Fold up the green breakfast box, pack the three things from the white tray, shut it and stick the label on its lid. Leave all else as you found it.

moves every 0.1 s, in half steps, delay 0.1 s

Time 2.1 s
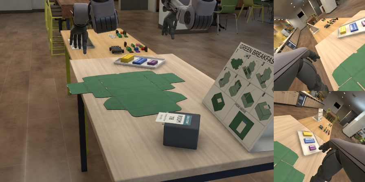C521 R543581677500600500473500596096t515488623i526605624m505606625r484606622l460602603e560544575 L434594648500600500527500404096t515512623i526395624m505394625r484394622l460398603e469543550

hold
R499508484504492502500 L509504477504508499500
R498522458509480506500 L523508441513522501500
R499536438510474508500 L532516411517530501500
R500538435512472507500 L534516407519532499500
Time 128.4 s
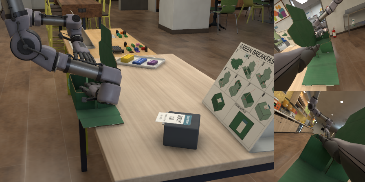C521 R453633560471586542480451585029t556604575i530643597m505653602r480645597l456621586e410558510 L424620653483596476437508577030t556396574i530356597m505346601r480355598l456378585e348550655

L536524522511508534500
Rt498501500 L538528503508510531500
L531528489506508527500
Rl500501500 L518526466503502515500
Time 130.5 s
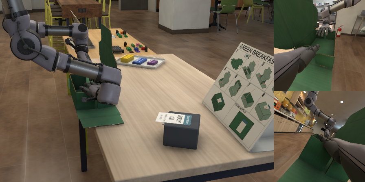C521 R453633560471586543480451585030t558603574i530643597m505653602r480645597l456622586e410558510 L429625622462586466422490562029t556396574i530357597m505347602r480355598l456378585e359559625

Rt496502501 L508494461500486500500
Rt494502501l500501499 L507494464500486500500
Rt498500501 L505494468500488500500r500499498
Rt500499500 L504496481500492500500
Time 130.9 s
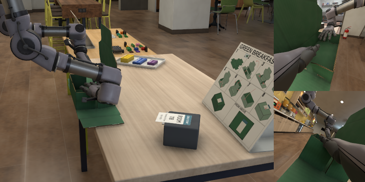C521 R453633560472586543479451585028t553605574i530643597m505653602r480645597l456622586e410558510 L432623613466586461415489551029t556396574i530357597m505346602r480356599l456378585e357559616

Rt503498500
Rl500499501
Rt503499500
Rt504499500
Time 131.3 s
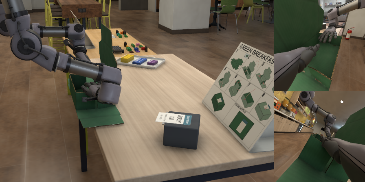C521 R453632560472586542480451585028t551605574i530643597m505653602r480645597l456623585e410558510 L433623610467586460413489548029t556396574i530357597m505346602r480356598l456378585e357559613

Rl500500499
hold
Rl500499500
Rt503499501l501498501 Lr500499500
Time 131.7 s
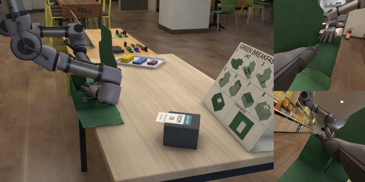C521 R453633560472586542480451585028t553605574i530643597m505653602r480645597l456622584e410558510 L433623610467586460413489548029t556396574i530357597m505346602r480356598l456378585e357559613

hold
Rt504498501l501499501 Lr500499499
Rt504498501 L497500507500502500500r500498497
L491504533500512500500r500499498
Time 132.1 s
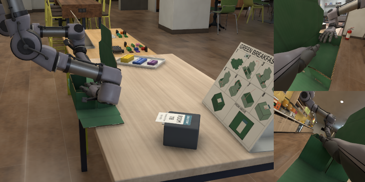C521 R453633560471586542480451585029t556604574i530643597m505653602r480645597l456620586e410558510 L433623610467586460413489549029t556396574i530357597m505346602r480356599l456378585e357559613

L485510563500522500500
Rt503499500 L486510577500528500500
Rt502499500l500501501 L488508575500530500500
L491504569500530500500
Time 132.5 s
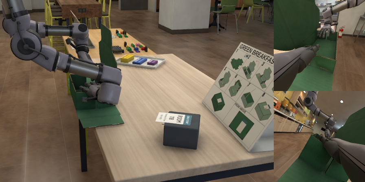C521 R453633560471586542480451585030t559603574i530643597m505653602r480645597l456620586e410558510 L430625623461586466423490563029t556396574i530357597m505347602r480357600l456378585e360559625

Rl500499501 L494504571500532500500r500497497
Rt500500501l500500499 L508512567500522500500
Rl500500499 L516520567500510500500r500497496
Rt499500500 L494514564501496494500
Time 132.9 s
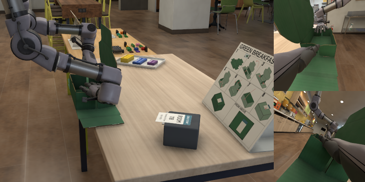C521 R453633560471586542480451585030t557603574i530643597m505653602r480645597l456621586e410558510 L431627639456586474436490576029t556396574i530357597m505346602r480355598l456378585e370557637

Rl500499501 L466504561502484489500r500501500
L440500557503476486500r500501501
Rt501499501l500499502 L438494551502474484500
Rt502499501 L460494529501482490500
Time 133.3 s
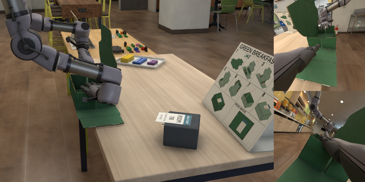C521 R453633560472586543480451585029t554604574i530643597m505653602r480645597l456621586e410558510 L424628652467589470427495568029t556396574i530357597m505346601r480355597l456378585e361554648

Rl500500501
Rl500501499 L499500498
Rl500501499
Rl500502498
L496502501
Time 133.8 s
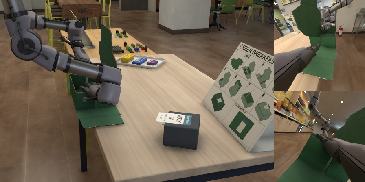C521 R453633560471586542480451585029t556604575i530643597m505653602r480645597l456623585e410558510 L421627654471590469423497564029t556396574i530357597m505346601r480355597l456378585e352552653

L478508496502494496500
Rl501499501 L445516486503482486500
L418524478503476479500
Rl501499501 L412526477504474478500
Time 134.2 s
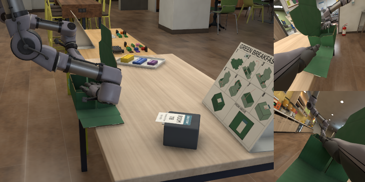C521 R453633560472586542479451585029t556604575i530643597m505653602r480645597l456622585e410558510 L414629652480593468418502557029t556396574i530357597m505346601r480355597l456378585e344550653

L414524476504472478500
L414524476502472477500
L414526476502474477500
Rl500502497 L415528477504474478500
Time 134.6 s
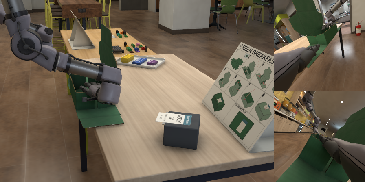C521 R453632560471586542479451585029t556604575i530643597m505653602r480645597l456620588e410558510 L397635646503595468409516539029t556396574i530357597m505346601r480355597l456378585e320541652

L425524481504476481500
Rl500502496 L441518484502482484500
Rl500502496 L455514487502486489500
Rl500502495 L457514486502486489500
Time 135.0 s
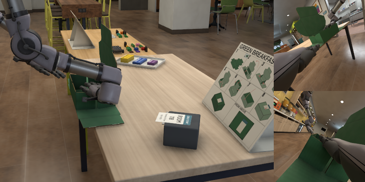C521 R453632560471586542479451585029t556604575i530643597m505653602r480645597l456621588e410558510 L383640643520594473407527525029t556396574i530357597m505346601r480355597l456378585e310534650

Rl500503494 L468528488501488490500
Rl500503494 L489552495500492493500
Rt500500499l500502496 L515558497501496494500
L532548501501498497500
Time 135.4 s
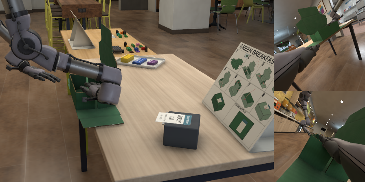C521 R453633560471586542480451585029t556604574i530643597m505653602r480645597l455624581e410558510 L379648641529593476407533517029t556396574i530357597m505346601r480355597l456378585e312537646

Rl500500501 L542530506
Rt502499501 L544512509
Rl501499502 L544504509
Rl501499502 L544502509
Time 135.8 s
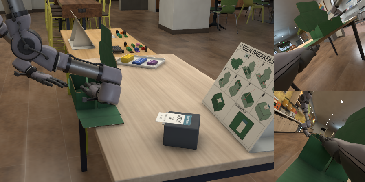C521 R453633560472586542480451585029t555604574i530643597m505653602r480645597l455624581e410558510 L389653642530592476408534517029t556396574i530357597m505346601r480355597l456378585e321545643

Rl501499502 L534490508
L514472507
Rl501499502 L499456506501502502500
L499446506500508500500
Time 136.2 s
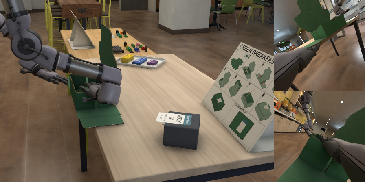C521 R453633560471586542480451585029t556604574i530643597m505653602r480645597l455623583e410558510 L395650643529593476407534517029t556396574i530357597m505347602r480355597l456378585e322545644

Rt500499501l501499502 L503442508500516500500
L508440509500526500500
L511442509499534498500
Rt500500501l501499501 L513448508499536498500i500498497
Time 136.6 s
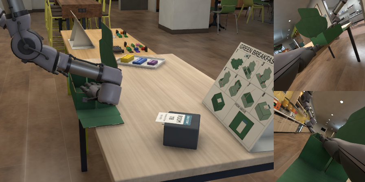C521 R453632560471586543480451585029t555604574i530643597m505653602r480645597l456623584e410558510 L396637644525593472411533531028t556396574i530359599m505346602r480355597l456378585e316539649

L517450503500538500500i500497497
Rt501500500 L521452496500538500500i500496496
Rl501499502 L526454488500536500500
Rt501500500 L530456480498536501500i500499499m500499499
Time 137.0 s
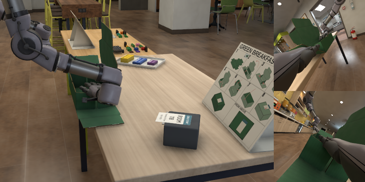C521 R453633560471586543480451585030t557603574i530643597m505653602r480645597l456622585e411558510 L401626643516593466424533555029t556396574i530356596m505348603r480355597l456378585e318536656

Rt498500501 L532464464498532501500i500501501
Rl501500500 L537468447499528498500i500501500
Rt497501501 L527478451499520498500
Rt499500500 L512490475i500500499m500497497
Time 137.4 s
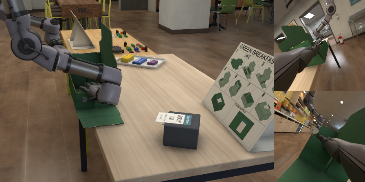C521 R453633560471586543479451585030t557603575i530643597m505653602r480645597l456621586e410558510 L408618634508593463438534571028t556396574i530357597m505348604r480355597l456378585e323541654

Rt499500500l500501500 L491506516500500500500i500500501
Rt497501500 L476520557500496500500i500500501m500498497
Rt497501501 L467532584500494500500m500498497
Rt496501500 L466540590500492500500m500499499
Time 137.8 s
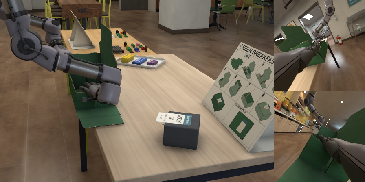C521 R453633560472586543479451585030t557604574i530643597m505653602r480645597l456623585e410558510 L406621640508593463438534571030t556396574i530356597m505346601r480355597l456378585e325541655

Rt498500500l501498502 L465542588500492500500m500500501
Rl501498502 L467534587m500502502
Rl501499501 L467524592501498502500m500501500
Rt503499501l500501499 L470516595m500501500
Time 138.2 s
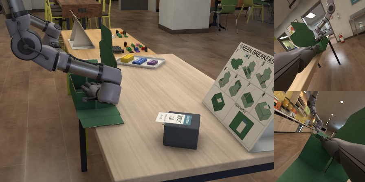C521 R453633560472586542480451585028t552605574i530643597m505653602r480645597l456621587e410558510 L399629660510592463435535568029t556396574i530357597m505346602r480355597l456378585e330538665

Rt504499501l500501498 L475508574
Rt503499501 L487502535m500500501
Rl500501499
Rt501499500l500501499 L496502498
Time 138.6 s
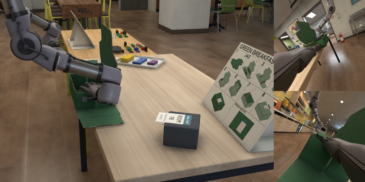C521 R453633560471586542480451585029t556604574i530643597m505653602r480645597l456622585e410558510 L396630672510592463435534568030t556396574i530357597m505346601r480355597l456378585e336537671

hold
Rt501499500l501499501 Lt503502501i500502502m500501501
Rt500499501 Lt517516509i499510510m500507506r501509508l500502502
Rt500500501 Lt522544528i498520519m500519515r505545523l505521515
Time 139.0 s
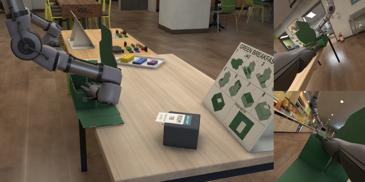C521 R453633560471586542480451585029t554604574i530643597m505653602r480645597l456622584e410558510 L396630672510592463435534568030t558397575i530358599m505347603r480356598l456378585e336537671

Rt501499501 Lt503572542i497529521m500534519r508588506l513562514
Rt501500500 Lt461588541i497527517m500534516r507590462l516578481
Rt503499500 Lt445571523i498518509m500523508r504554451l511556461
Rt503499500 Lt458542506m500513503l504521463
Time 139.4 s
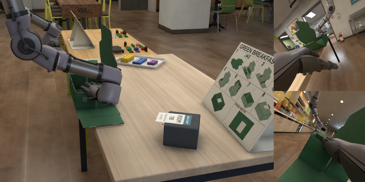C521 R453633560471586542480451585029t554604574i530643597m505653602r480645597l456622585e410558510 L395630672509593463435534568079t552481624i526391623m505384624r489456589l472454586e336537670

Rt502499500 Lt481521497m500507500
Lt488509497r500500494
L503498501501502497500t492497500i500503501m500504500l500500498
Rt502499501 L513494498499508496500t495491501i499506501m500507500
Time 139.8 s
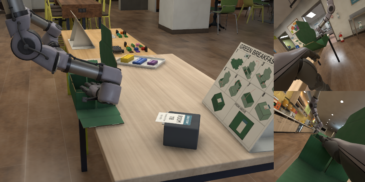C521 R453633560471586542480451585029t555604574i530643597m505653602r480645597l456622585e410558510 L396630672510592463435534568096t518511623i526395624m505394625r489460568l473463561e336537670

Rt501499501l500500501 L522490497499510496500t498488501i499509501m500510500
Rt502499501 L527490497499512496500t499489500i499510500m500511500
Rt501499501l501499502 L524490496498512494500t500490500i499510500m500510500
Rl501499501 L524490496498512494500t500490500i499510500m500510500
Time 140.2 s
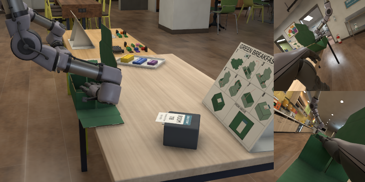C521 R453633560471586542480451585030t556604574i530643597m505653602r480645597l456623585e410558510 L401628671510592462442537573075t515497625i525407626m505406625r489460566l473463560e340539670

Rl501500500 L522490497501512494500t500489500i499510500m500510500
Rt500500501l501500500 L525490498501512494500t500489500i499510500m500511500
Rl501500501 L524490496498512494500t500497500i499510500m500511500
Rl501499501 L524490496498512494500t500498500i500504500m500505500
